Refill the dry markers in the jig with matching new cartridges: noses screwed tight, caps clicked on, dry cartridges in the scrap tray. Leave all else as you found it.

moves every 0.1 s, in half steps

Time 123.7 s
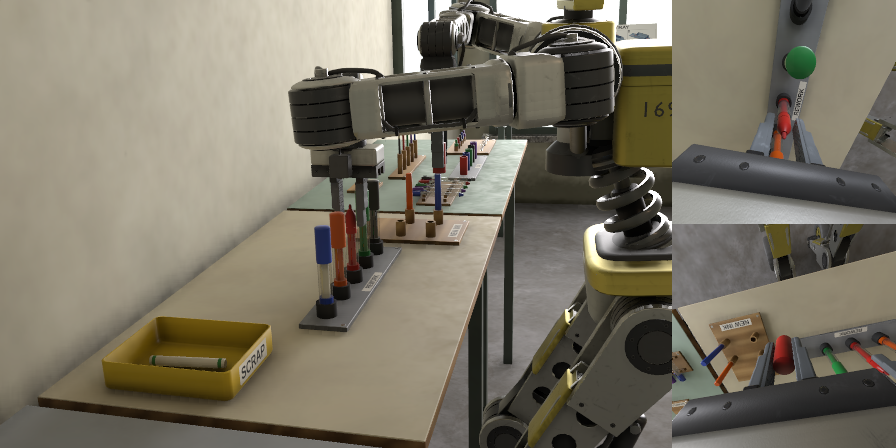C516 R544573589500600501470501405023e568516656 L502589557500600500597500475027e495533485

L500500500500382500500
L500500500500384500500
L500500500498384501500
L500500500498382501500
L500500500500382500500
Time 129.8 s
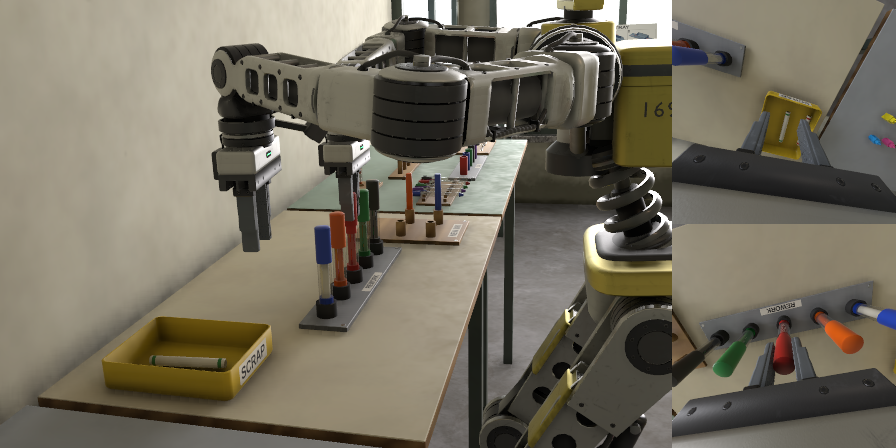C516 R502587556500600500470500405023e532522621 L470574483500600501479501402040e518526429

R500526500 L475498445e515494487
R498522501 L484498469
R498526501 L494500487
R498524501
R498512501
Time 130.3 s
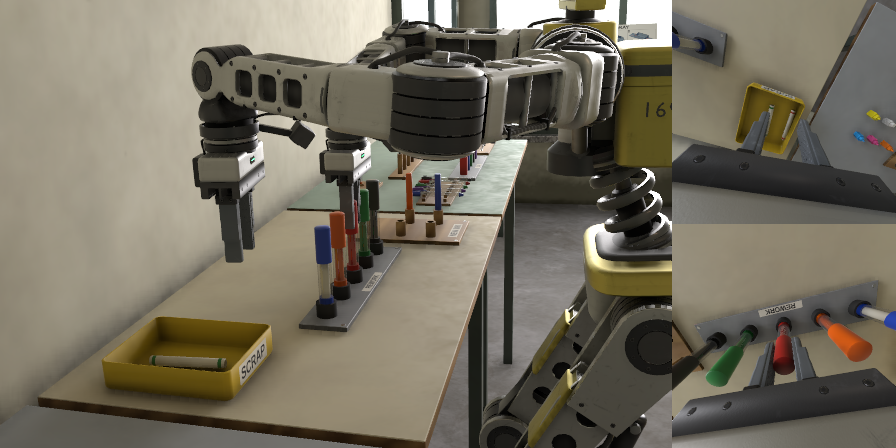C516 R502590556500600500470500405023e532523621 L467573474500600500482500402040e521525427

R498506501
R498504501
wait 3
R500500500
hold
hold
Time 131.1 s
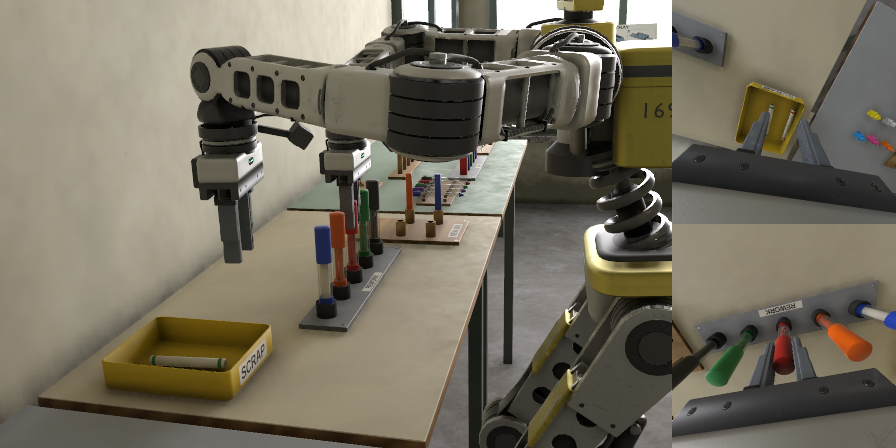C516 R502590556500600500470500405023e532523621 L466574475500600500482500402040e520526427

hold
R500500500500500500525
hold
hold
hold
R500488500
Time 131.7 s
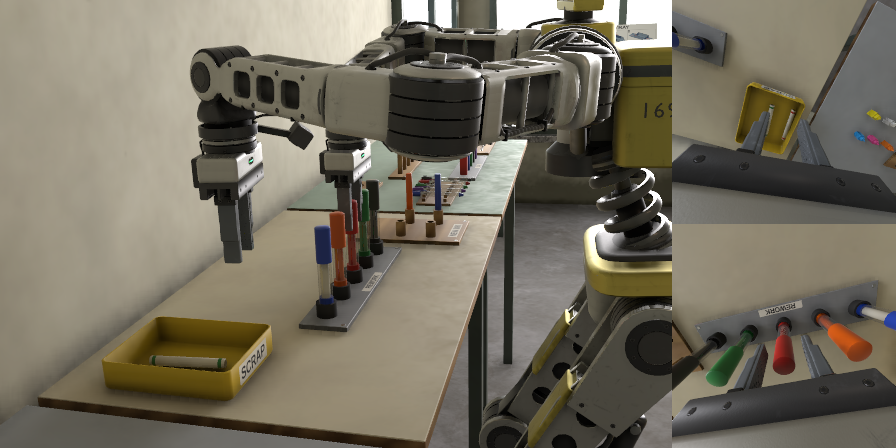C516 R502590556500600500470500405048e532523621 L466574475500600500482500402040e520526427

R499458498
R495428491
R492408478
R488408461
R484430443
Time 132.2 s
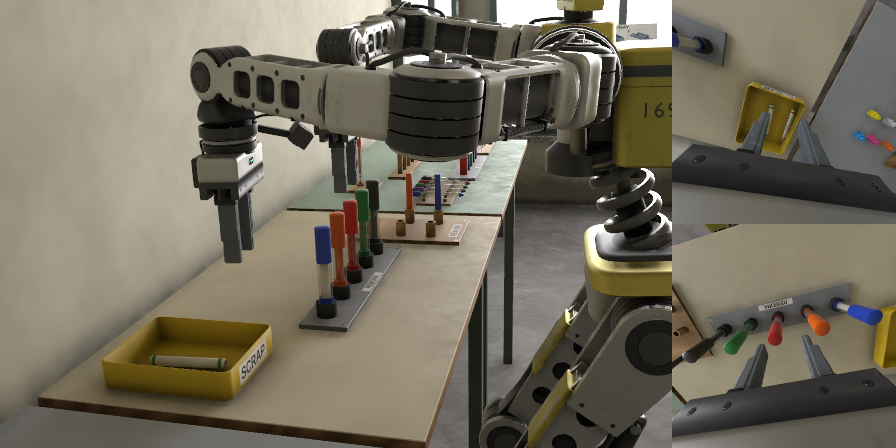C516 R500571552500600500470500405048e532514617 L466574475500600500482500402040e520526427

R477460425
R471492409
R469518403
R472546407
R476568424
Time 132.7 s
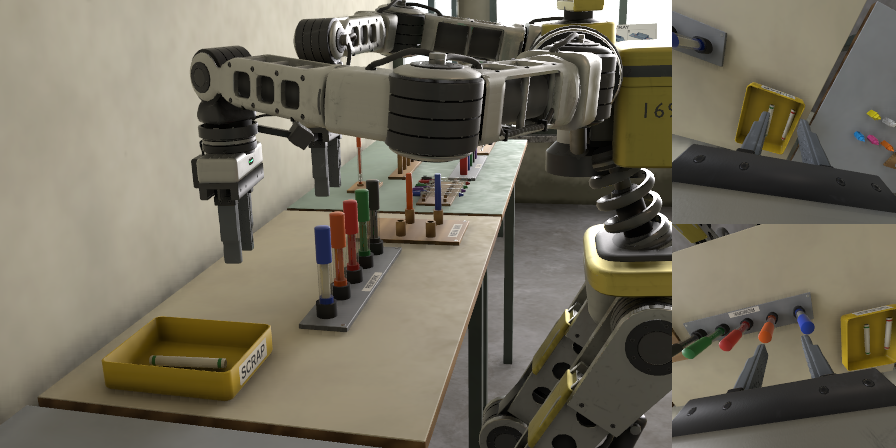C516 R494568530500600500470500405048e527515592 L466574475500600500482500402040e520526427

R485586450
R491586474
R495570491
R499544498
R500520500
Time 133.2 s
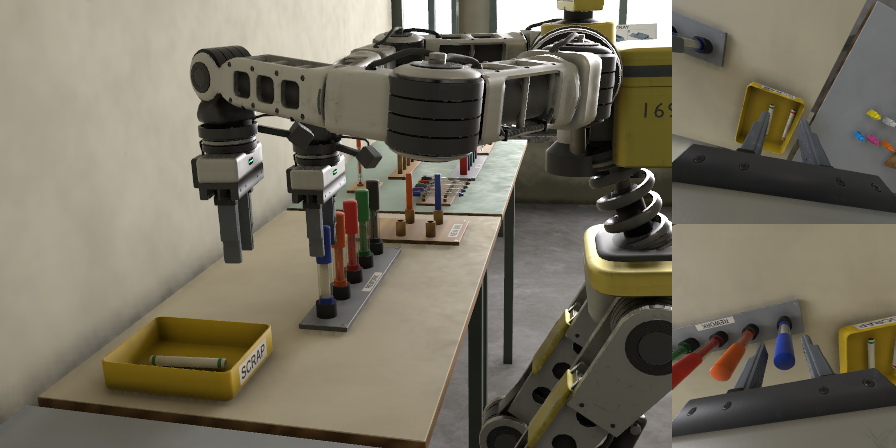C516 R491589521500600500470500405048e526525583 L466574475500600500482500402040e520526427

hold
hold
R498500501500500500460
R498500501500500500460
R500500500500500500460
R501500502500500500490
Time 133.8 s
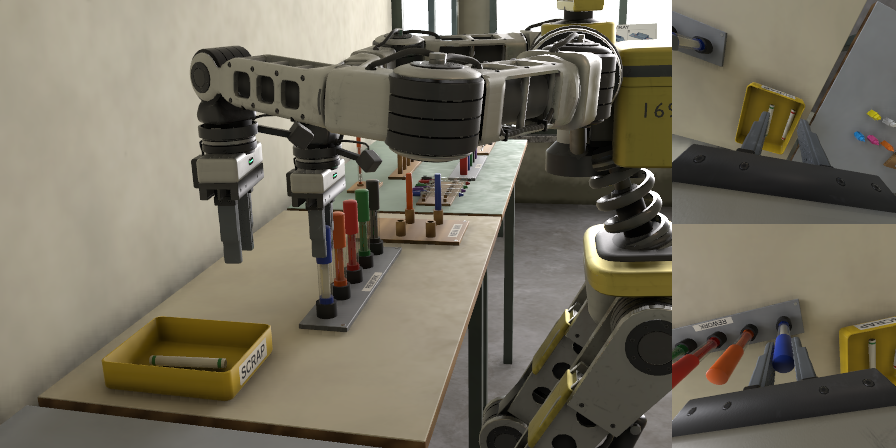C516 R491590521500600500470500405023e526526583 L466574475500600500482500402040e520526427

R500500500499500498490
R500494500499506498490
R502484499500514500500
R500476500500520500500
R500466500500524500500
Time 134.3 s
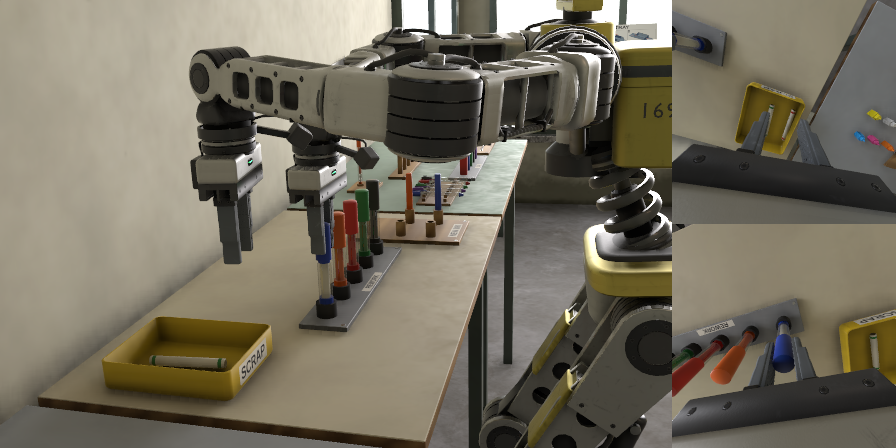C516 R491587521500600500462500407023e526524583 L466574475500600500482500402040e520526427

R501474502500524500500
R500480500500522500500
R500486500500514500500
hold
hold
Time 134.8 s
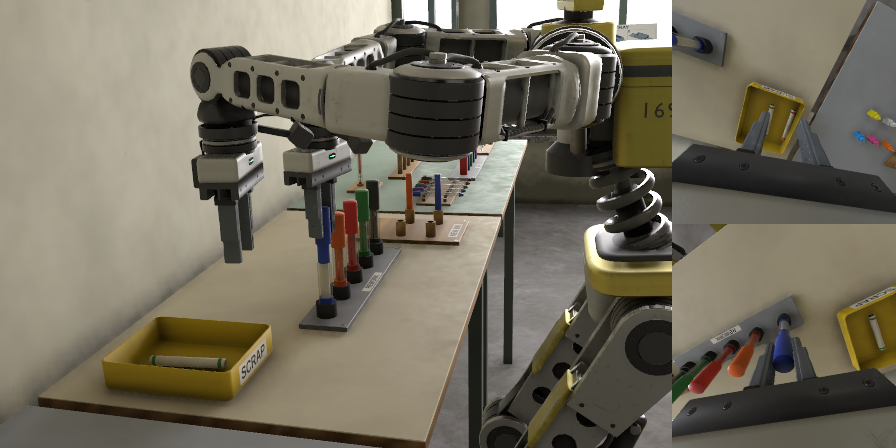C516 R491582521500600500448500415023e526522584 L466574475500600500482500402040e520526427

hold
R501470502500496500500
R505442506500494500500
R521442522500494500500
R540460539500492500500 L502500506
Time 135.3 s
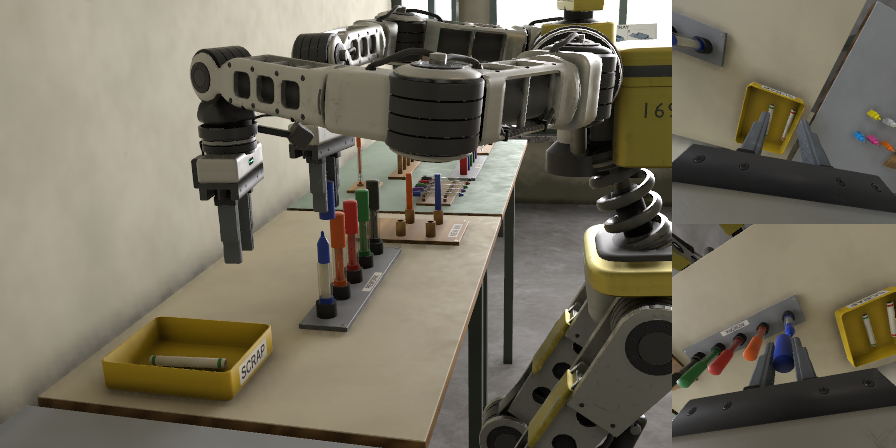C516 R494572524499600500452500412023e526517587 L466574475500600500482500402040e520526427

R557492559500492500500e505480581 L516500531500506500500
R569522570500492497500 L533500561500516500500
R573546575500490497500 L545502585500522500500
R573558575502490499500 L552504600500524500500
R570566572500490500500 L556502607500526500500
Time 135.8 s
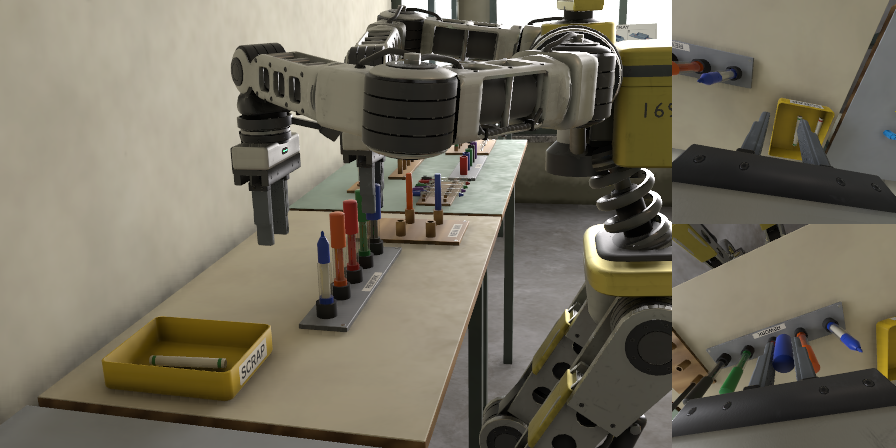C516 R513581543499600500460500408023e529517611 L477574495500600500465500406040e515526432

R566572567499490498500 L556502607500528500500
R561582561500490497500 L555512603499528498500e455494561
R552590553502490499500 L551524596500526497500
R538592539500490500500e512542527 L539542572502522499500
R525588524500492500500 L524560545503520500500
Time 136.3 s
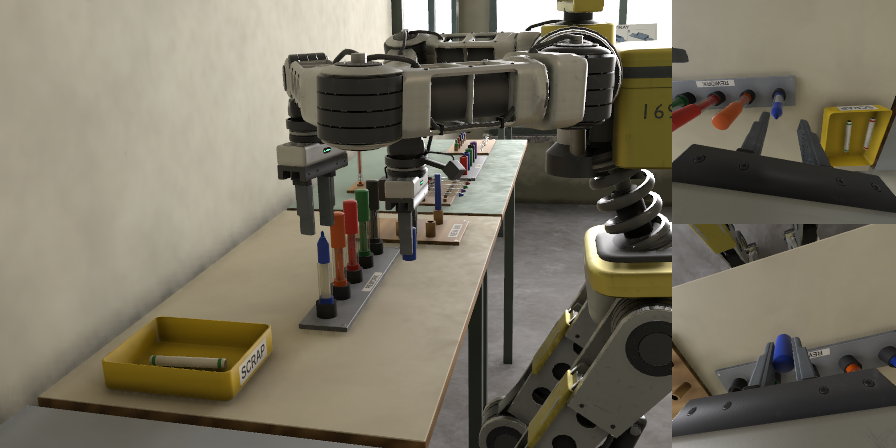C516 R527605557500600499469500405023e534527626 L490581519500600500444500417040e504526448

R513570510500494500500 L511560519503514500500
R503544503 L502548506500508500500
R498518501 L500524500
R500504500 L499508498
R500502500
